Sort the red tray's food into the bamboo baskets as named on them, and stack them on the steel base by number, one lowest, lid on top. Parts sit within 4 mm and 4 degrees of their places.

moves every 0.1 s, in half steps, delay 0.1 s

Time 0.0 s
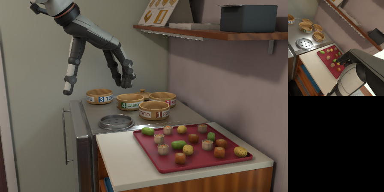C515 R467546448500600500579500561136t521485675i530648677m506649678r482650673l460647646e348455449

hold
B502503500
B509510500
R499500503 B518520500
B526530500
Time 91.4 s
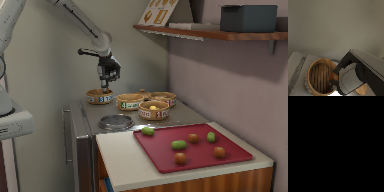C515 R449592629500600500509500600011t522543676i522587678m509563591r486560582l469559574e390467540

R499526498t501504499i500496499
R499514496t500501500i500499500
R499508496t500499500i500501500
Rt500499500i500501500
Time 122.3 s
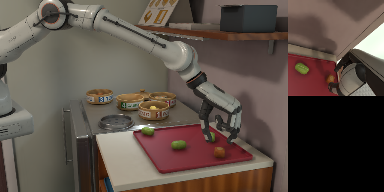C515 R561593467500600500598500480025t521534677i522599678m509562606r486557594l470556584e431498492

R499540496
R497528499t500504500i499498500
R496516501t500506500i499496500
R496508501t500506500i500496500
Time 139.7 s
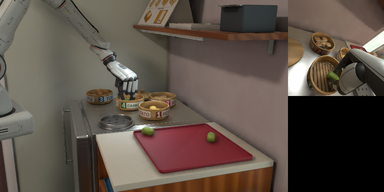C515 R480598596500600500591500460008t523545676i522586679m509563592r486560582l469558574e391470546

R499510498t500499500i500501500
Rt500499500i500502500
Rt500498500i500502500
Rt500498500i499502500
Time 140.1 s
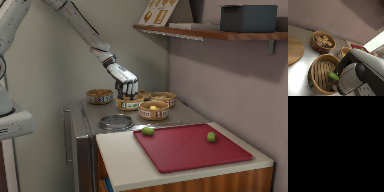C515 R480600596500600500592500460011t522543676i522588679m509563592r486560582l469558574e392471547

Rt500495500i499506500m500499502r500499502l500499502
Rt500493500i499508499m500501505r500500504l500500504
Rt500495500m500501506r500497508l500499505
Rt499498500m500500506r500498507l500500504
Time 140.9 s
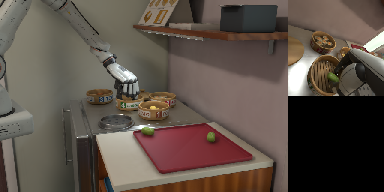C515 R480599596500600500592500460023t521536676i521597678m509563601r486557592l469558581e392471547

R503450492t500498500l501499502
R510452483m500500502
R530462460502498499500m500499502
R549476440504498499500l501499501
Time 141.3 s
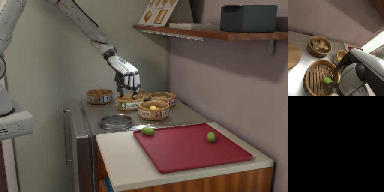C515 R482589593500600500592500460025t521534676i521599678m509563604r486557594l469557583e389467543

R562488422506496500500
R565494414507494497500m500500501l500499501
R566496412507496497500
R567498413507496497500
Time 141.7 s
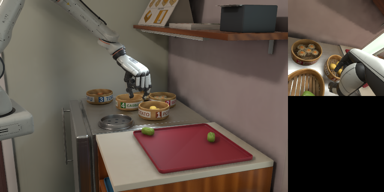C515 R496587577501600505593501463025t521534676i521599678m509562605r486557594l470556584e391465535

R569498413509496494500
R568498411509496494500
R566498412509496494500
R567498413509496494500
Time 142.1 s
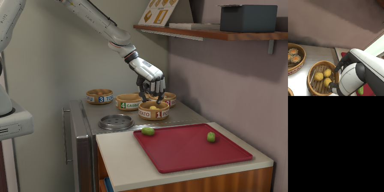C515 R511587558502599511594502467025t521534676i521599678m509562605r486557594l469555584e396466527

R567498413509496494500
R569498413507496495500
R567498413507496495500
R566498416507496495500
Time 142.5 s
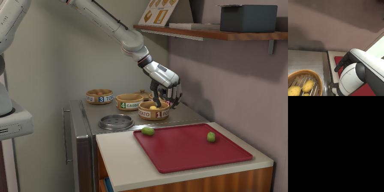C515 R526588540503598517596502471025t521534676i521599678m509562605r486557594l469555584e404469520

R566498416507496495500
R566498416507496495500
R564498417509496494500
R565498414509496494500
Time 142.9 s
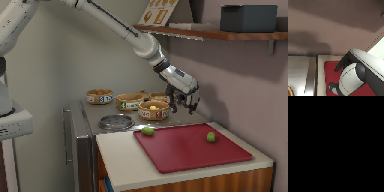C515 R540587523504597523597502475025t521534676i521599678m509562605r486557594l469555584e413475512

R567502413509496494500
R565504419507496495500
R556510429505498496500
R546516443505498496500
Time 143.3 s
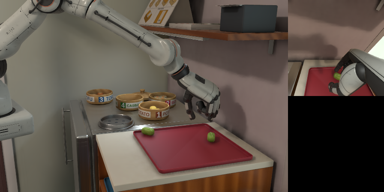C515 R555588505505596528598502479025t521534676i521599678m509562605r486557594l469555584e424485502

R530522462
R516524481
R505514496
R500504500
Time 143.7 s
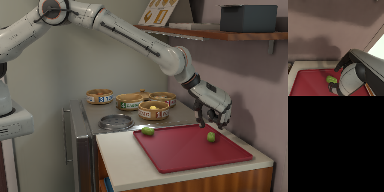C515 R562593497505595530598501480025t521534676i521599678m509562605r486557594l469555584e430495497

hold
hold
R496498501
hold
R498504501
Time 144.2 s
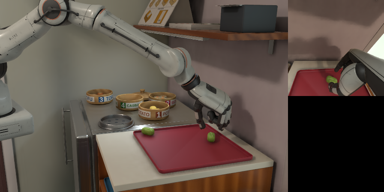C515 R562594497506595530598501480025t521534676i521599678m509562605r486557594l469555584e430495497

R499520503
R500534504
R499536503
R498526501t500504500i500495500
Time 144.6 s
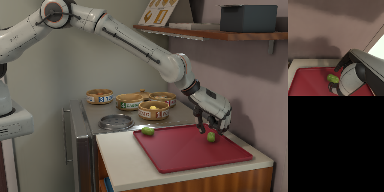C515 R562599498505595530598501480025t521534676i521599678m509562605r486557594l469555584e432497497

R496514500
R496506501t500504500i500494500
Rt500504500i500494500
Ri500494500
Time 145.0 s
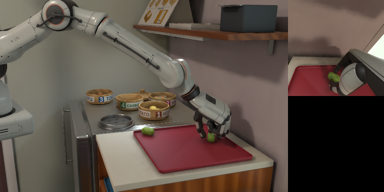C515 R562603498506595530598501480018t521538676i522594678m509562605r486557594l469555584e433499497

Rt500503500i500494500
Rt500504500i500494500
Ri501494500
Rt499500500i500498499
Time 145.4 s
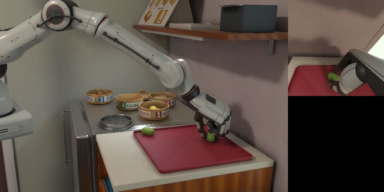C515 R562603498506595530598500480012t522542677i522587679m509562606r486557594l469555584e433499497

Rt500504499i501495498m500500498r500500498l501500499
Rt501506499i501494498m500499495r500500496l501501496
Rt501507498r500500496
Ri500494499m500500495r500500496l501501496
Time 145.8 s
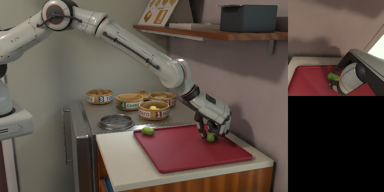C515 R562603498506595530598500480010t521542677i523585678m509562602r486557591l470556582e433499497

R496496501m500500495r500500496l501501497
Rr500500496l500501497
R496496501m500500496r500501496l500501497
Rt501506499m500500496r499501496l500501497
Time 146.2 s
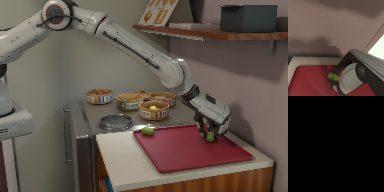C515 R562602498506595530598500480009t522543676i522585678m509562597r486557586l470557577e433499497

hold
R498496501m500501496r499501497l500501498
R498482501
R498464501
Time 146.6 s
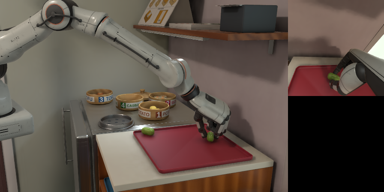C515 R562602498506595530598501480009t522543676i522585678m509563593r486558582l469559574e433499497

R496448501r500502499
R493444505
R484440519500498500500
R469442540500494500500
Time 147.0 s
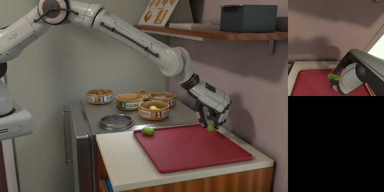C515 R561592499506595530598500480009t522543676i522585678m509563592r486560581l469559574e430494498

R453456561500488500500
R442474577500482500500
R437490585501480502500
R435496586501480502500
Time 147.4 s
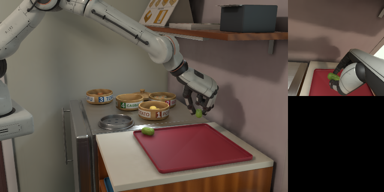C515 R551584513504595530599499489009t522543676i522585678m509563591r486560581l469559574e422484502

R435498586501478502500
R435498586501478502500
R436498588501478502500
R436498588501478502500
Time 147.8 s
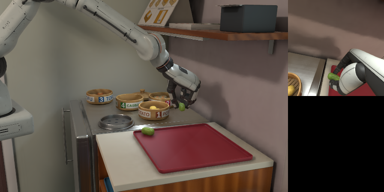C515 R537584532499595530600499505009t522543676i522585678m509563591r486560581l469559574e415476508

R437498585501478502500
R436498583503480501500
R435500586503480501500
R435500586501478502500
